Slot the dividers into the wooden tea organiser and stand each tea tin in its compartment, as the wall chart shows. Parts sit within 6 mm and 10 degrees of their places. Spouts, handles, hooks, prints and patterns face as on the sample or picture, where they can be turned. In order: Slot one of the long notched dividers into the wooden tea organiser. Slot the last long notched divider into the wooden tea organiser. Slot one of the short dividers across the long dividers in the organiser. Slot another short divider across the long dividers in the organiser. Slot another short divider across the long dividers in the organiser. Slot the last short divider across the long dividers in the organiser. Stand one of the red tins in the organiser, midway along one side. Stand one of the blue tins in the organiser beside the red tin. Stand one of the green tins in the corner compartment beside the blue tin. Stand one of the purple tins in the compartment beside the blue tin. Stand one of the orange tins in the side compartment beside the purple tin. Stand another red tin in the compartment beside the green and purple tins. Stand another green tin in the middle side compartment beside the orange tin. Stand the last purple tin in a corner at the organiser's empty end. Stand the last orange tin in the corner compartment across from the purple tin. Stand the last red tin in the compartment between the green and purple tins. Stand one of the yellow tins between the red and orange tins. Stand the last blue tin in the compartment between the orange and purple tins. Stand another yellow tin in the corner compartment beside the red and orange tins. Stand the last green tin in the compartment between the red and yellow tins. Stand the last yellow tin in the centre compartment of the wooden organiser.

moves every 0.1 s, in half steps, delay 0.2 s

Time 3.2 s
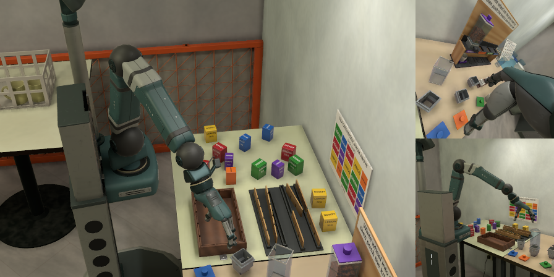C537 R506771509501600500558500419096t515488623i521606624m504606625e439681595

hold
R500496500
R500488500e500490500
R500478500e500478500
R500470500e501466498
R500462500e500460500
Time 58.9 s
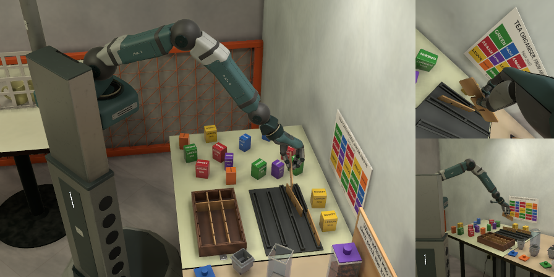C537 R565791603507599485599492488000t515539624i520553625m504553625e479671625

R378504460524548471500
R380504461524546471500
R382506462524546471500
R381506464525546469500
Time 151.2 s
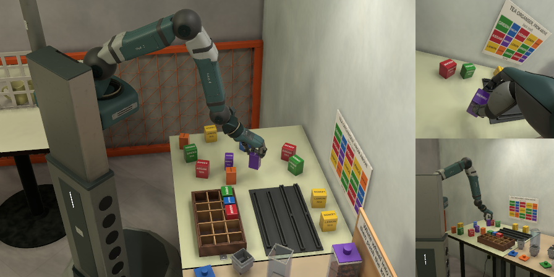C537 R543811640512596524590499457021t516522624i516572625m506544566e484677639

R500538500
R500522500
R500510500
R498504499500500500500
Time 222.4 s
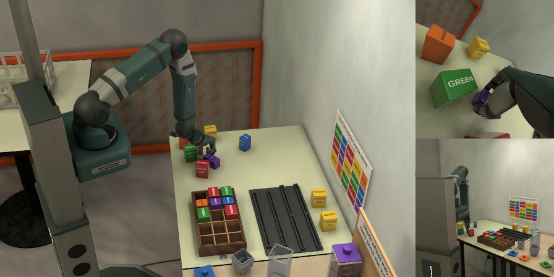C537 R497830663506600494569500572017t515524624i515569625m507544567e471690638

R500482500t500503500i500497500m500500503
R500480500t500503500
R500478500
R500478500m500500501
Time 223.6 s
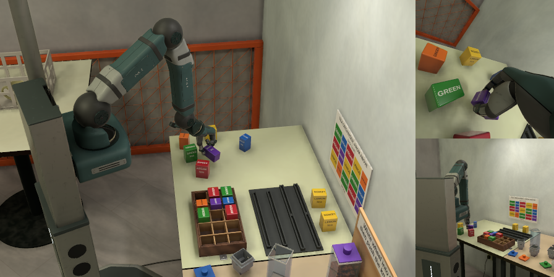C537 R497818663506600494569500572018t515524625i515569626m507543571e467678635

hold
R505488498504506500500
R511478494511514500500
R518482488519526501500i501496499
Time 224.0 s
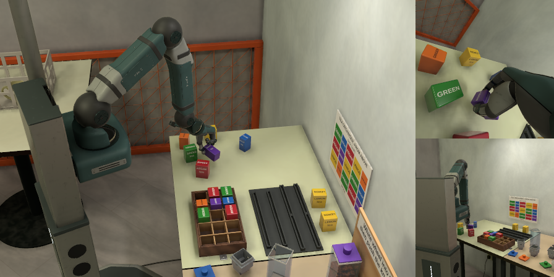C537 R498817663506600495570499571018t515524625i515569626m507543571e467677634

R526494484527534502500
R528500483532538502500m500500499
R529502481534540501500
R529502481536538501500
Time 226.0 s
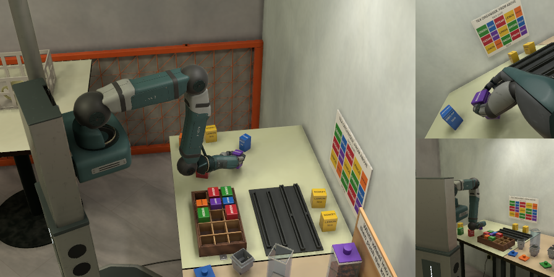C537 R527817650544531584589499454018t515523625i515569625m507543570e487717622

R501510498
hold
hold
hold
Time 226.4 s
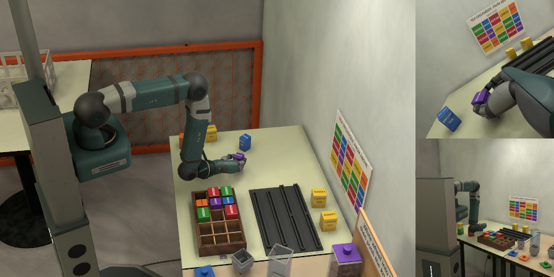C537 R528820650545529585589500453018t515523625i515569625m507543570e488720622

R501506498
R501512498t501503499i500498499
R499514497
R498510495i500498500
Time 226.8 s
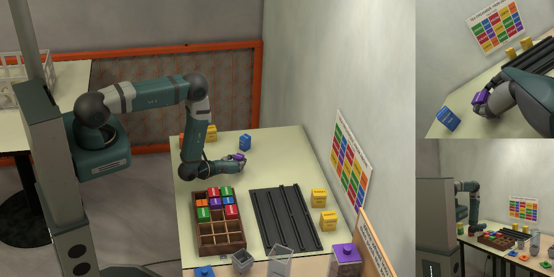C537 R528821650545529585588500453018t515523625i515569625m507543570e488721622

R496506494500502500500t501503500m500500501
R498504493
R498502495
R499502497
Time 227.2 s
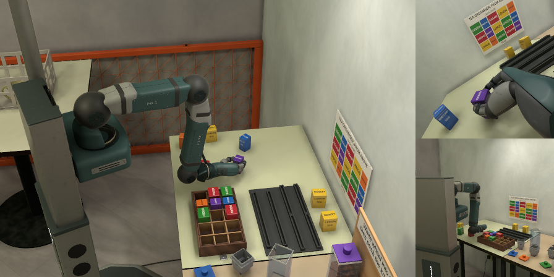C537 R527823648545529584588500453017t516524624i515570626m507543571e488723621

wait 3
Rt500501500i500498500
Rt500499500i500499500
Rt500498500i500502500
Rt500496500i500505500
Rt500493500i500509500m500500501
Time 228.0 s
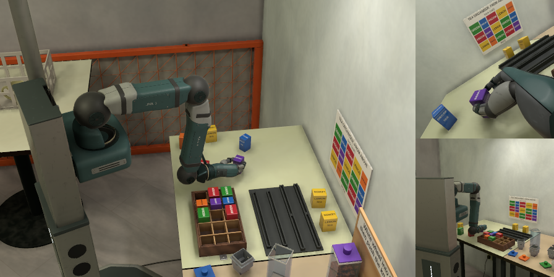C537 R527823648545529584588499453019t516523625i515570626m507543571e488723621

Rt500495500i500506500m500500502
Rm500500502
Rm500500502
hold
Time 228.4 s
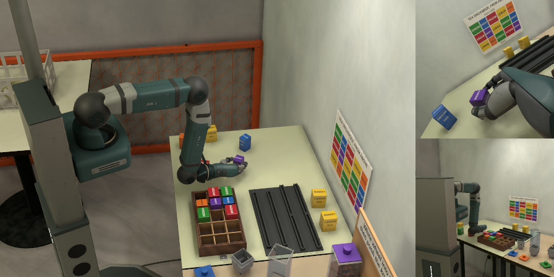C537 R527823648545529584588499453028t516517625i515577626m507543573e488723621

hold
R500488500t499500500
R498468499501500503500
R497454497502502516500
R490448494507506537500i500499500
R484456492508512555500t500497500i500503500
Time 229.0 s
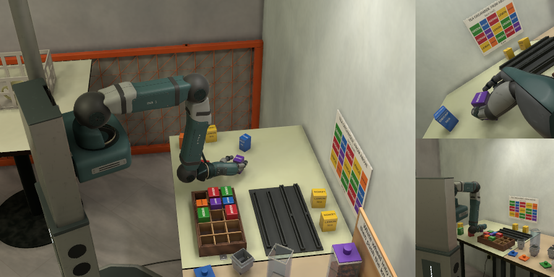C537 R527819648545530584588502452029t515517625i515577626m507543574e488716621

R480472490508516566500
R480484490505520569500
R480490490503524568500
R484492492501528567500
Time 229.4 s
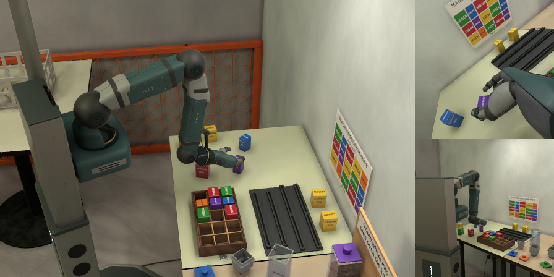C537 R523811646538542582574540445032t515515625i515580626m507543574e483690619

R489494496497530568500
R496494499491532565500
R500494500488534564500
R507494505484536562500
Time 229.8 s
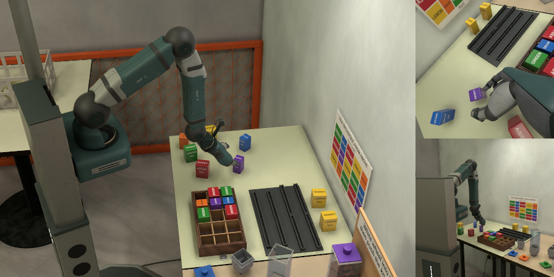C537 R519811644530559575533567434033t515514625i515580626m507543574e475674617

R513494510481536559500
R519496512475536557500
R526496517472538555500
R529496520466538553500
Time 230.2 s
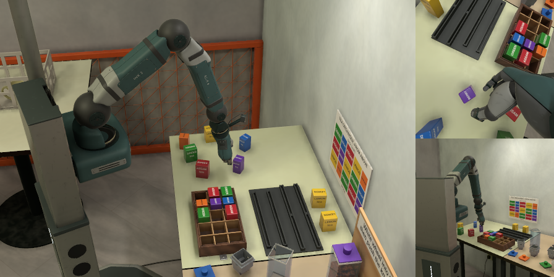C537 R520810645518578560483562424033t515514625i515580626m507543574e475675619

R529498520463536550500
R528502517463530545500
R526506517464526537500
R519514512469520529500
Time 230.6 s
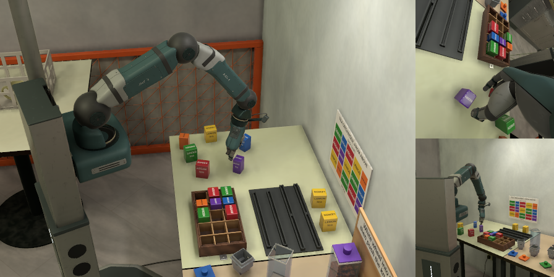C537 R525809648497594535443527423033t515514625i515580626m507543574e483695625

R510524506480512518500
R504528501491504507500
R502522501
R503512499500500500500
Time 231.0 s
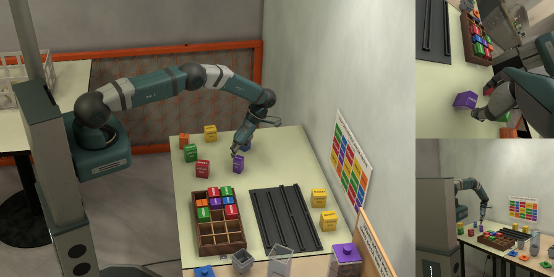C537 R528813649483597518430501428033t515514625i515580626m507543574e485719627

hold
hold
hold
R498512499
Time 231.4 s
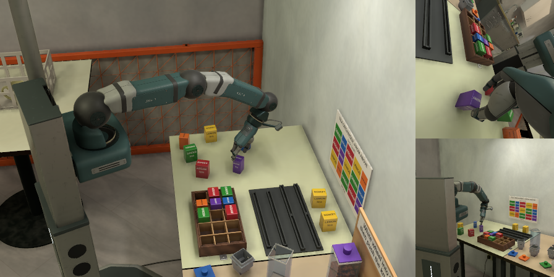C537 R528815649483597517430500429033t515514625i515580626m507543574e485721627

R498526499
R498528499
R500522500
R500514500
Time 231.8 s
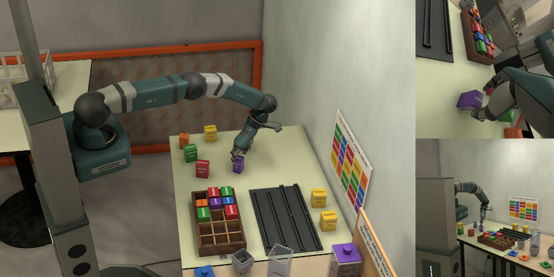C537 R528818649483597517430500428033t515514625i515580626m507543574e485725627

hold
hold
Rt500506500i500494500
hold
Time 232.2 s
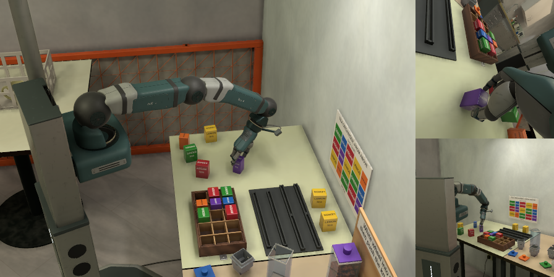C537 R528821649483597517430500428033t515514625i515580626m507543574e485727627

Rt500506500i500494500
Rt500505500i500493500
Rt500505500i500493500
Rt500502499i500495499
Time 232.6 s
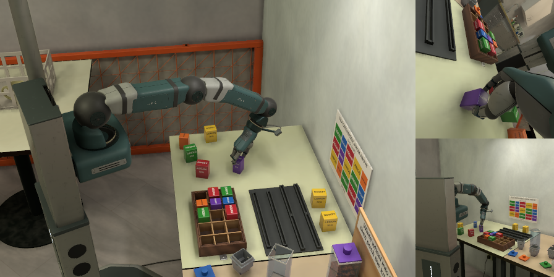C537 R528821649483597517430500428024t515520625i515574626m507543574e485727627

Rt501505498i501493498m500500498
Ri501494498m500500497
Rt500509499i501493499m500500497
Rt500508499m500500497
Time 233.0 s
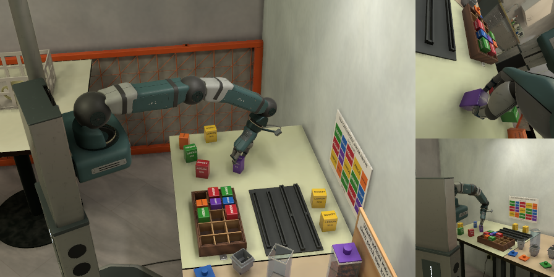C537 R528821649483597517430500428023t515519624i515572625m507543572e485727627

hold
R500496500i501492499m500500497
R500478500
R500456500
R499428497m500501498
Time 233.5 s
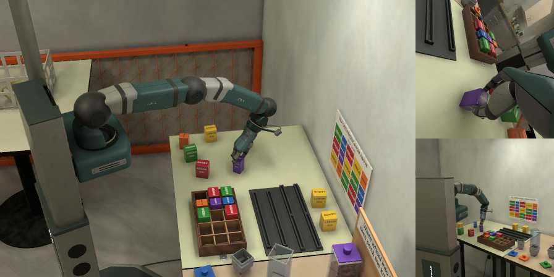C537 R528820649483597517430500428022t515520624i515572626m507543568e485725627

R496412488
R487418458499506502500
R476436424499514502500
R470464398500518500500
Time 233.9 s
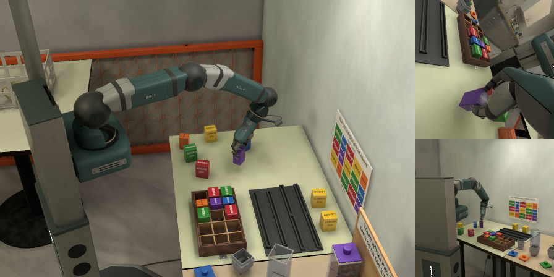C537 R528804647483597518430501429023t515520624i515572626m507544566e485705625

R464486385500522500500
R460498379497526501500
R460500379497528501500
R460500379497530501500
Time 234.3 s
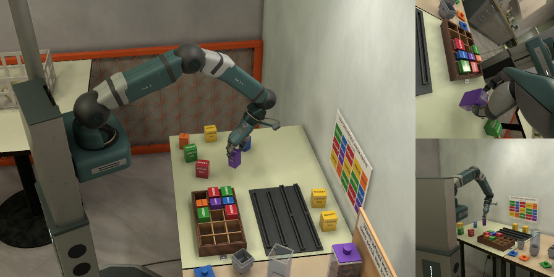C537 R521798624486597520420501440023t515520624i515572626m507544566e485686610

R460500379498532499500
R461500381498534499500
R461500381497534501500
R460502383497536501500
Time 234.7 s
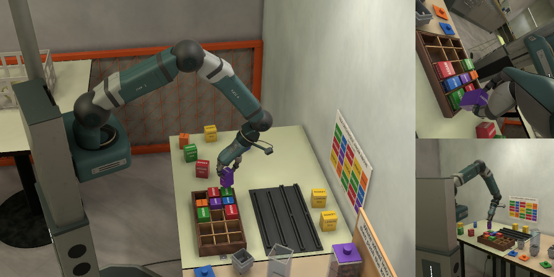C537 R512798597491597522408501461023t515520624i515572626m507544566e484677592

R462502384497538501500
R463500382497538501500
R464500385497538501500
R467506394497536501500
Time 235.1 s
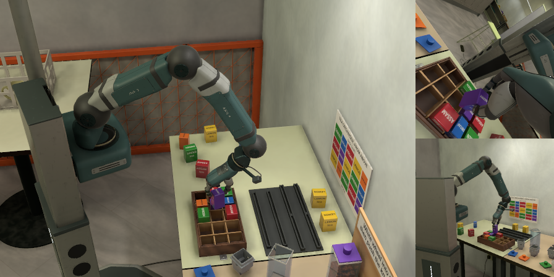C537 R504798570497597523401500488023t515520624i515572626m507544566e480674572

R471514411497530501500
R485524447498518499500
R498532484
R503526503497502501500
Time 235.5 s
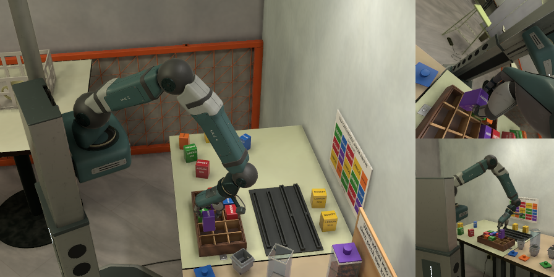C537 R496800548503597523401500512023t515520624i515572626m507544566e477676557

R503514503
hold
hold
Rt499506499
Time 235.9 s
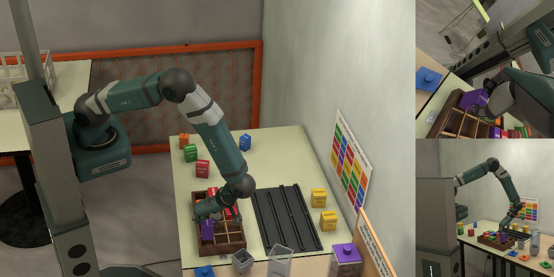C537 R496804547503598522401500514023t515520624i515572626m507544566e478679556

hold
R500500500502498501500
R498510499506494500500
R499520497509490499500
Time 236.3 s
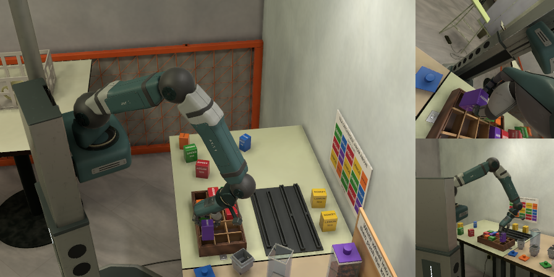C537 R497804547503598522401500514023t515520624i515572626m507544566e478679556

R499524497506494500500
R500524500
R499526502
R499528502
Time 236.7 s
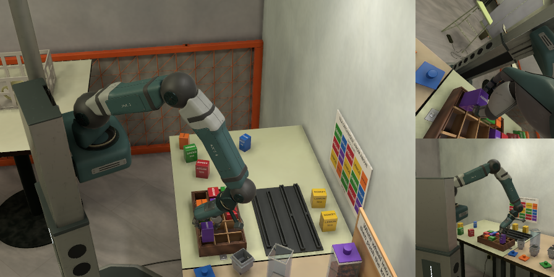C537 R496809547502596527400499510023t515520624i515572626m507544566e480684555

R498530499
R498530499
R498528499
R498524499
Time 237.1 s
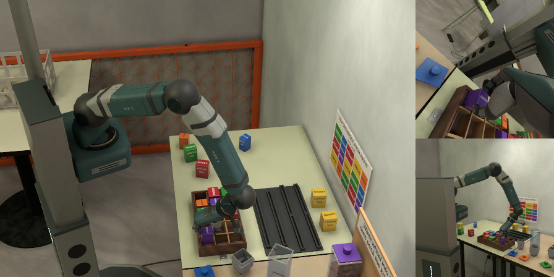C537 R496815547502596527400499510023t515520624i515572626m507544566e482689554

hold
hold
hold
Rt501505500i501495499
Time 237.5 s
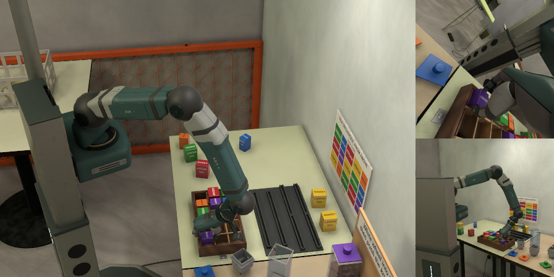C537 R496819547502596527400499510023t514520624i515571626m507544566e483691553

Rt500502500i500498500
Rt500499500i500501500
R500502500t500497500i500504500
Rt500495500i500505500
R500500500t500494500i500507500m500499504
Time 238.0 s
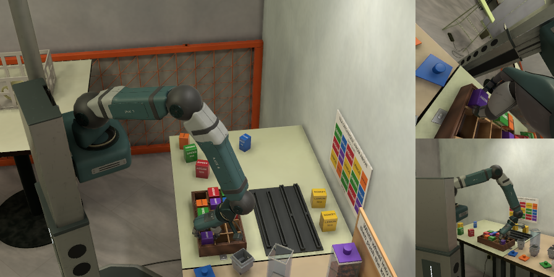C537 R496819547502596527400499510025t514519624i515572626m507544566e483691553

Rt501498500i500504500m500499505
Rt501501500m500500506
R500496500m499500504
R500478500t500501500m499500503
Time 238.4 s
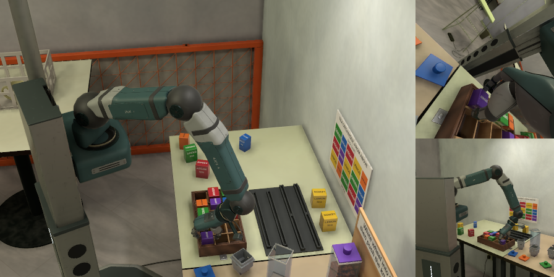C537 R496819547502596527400499510032t515514624i515579626m507543570e483691553

R499458504501498498500
R494438519506486491500m500500501
R492432538510472485500t500501500i500498499
R488452558516456476500t500505500i500494499m500500499
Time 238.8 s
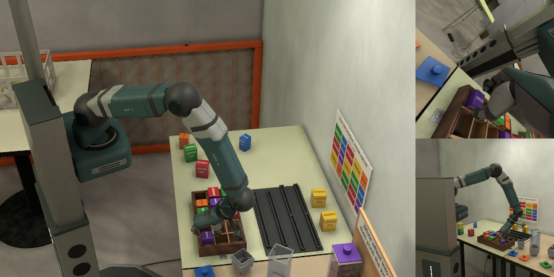C537 R496813548503596528400501508030t515515624i515579626m506543574e480683555

R485480571518444471500t500501500i500499500m500500501
R485496576521438469500t500504500i500496500m500500499
R488500575520434471500t500499500i500501500m500500501
R488500573517434472500
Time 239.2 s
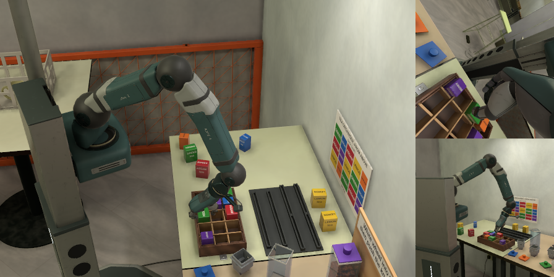C537 R493804562509591541406521474026t515518624i515576625m506543574e476670566

R488500573516434472500t500499500
R489502571515432474500
R490502569514432475500
R491500567513432477500
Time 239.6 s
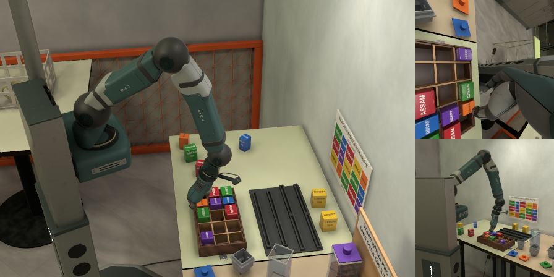C537 R491804579503583555436544437027t515518624i515576625m506543574e473664577

R491500567513432479500
R492500568510432480500
R492500568510430480500
R492500568510430480500
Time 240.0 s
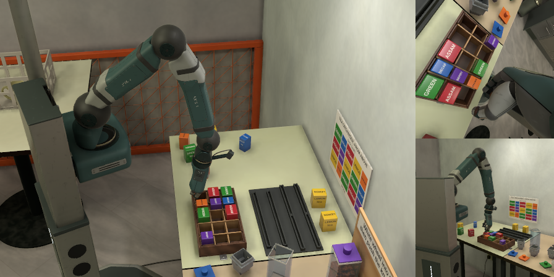C537 R488804596486579560483558420027t515518624i515576625m506543574e472661589

R493498566508430480500
R492498568508430480500
R494498569506430481500
R491500572506430481500
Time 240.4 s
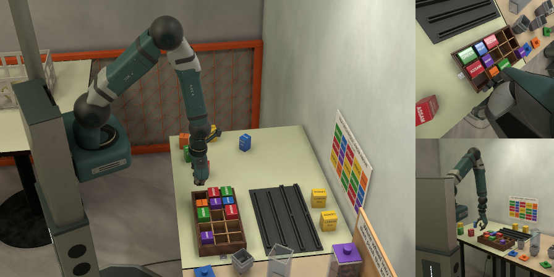C537 R486804611467579552534562429027t515518624i515576625m506543574e469659600

R491500572506430481500
R490498574504430480500
R489498577504430480500
R486498578504432480500
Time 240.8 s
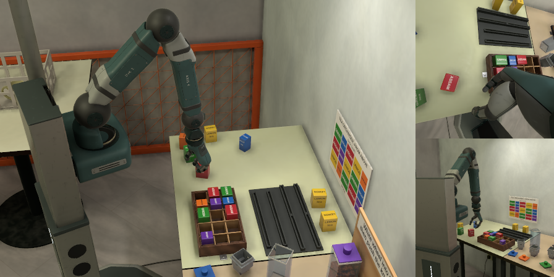C537 R484804626455583533573556461027t515518624i515576625m506543574e465659610

R486498578503432477500
R485498580503430475500
R483498581503430475500
R481498581501432475500
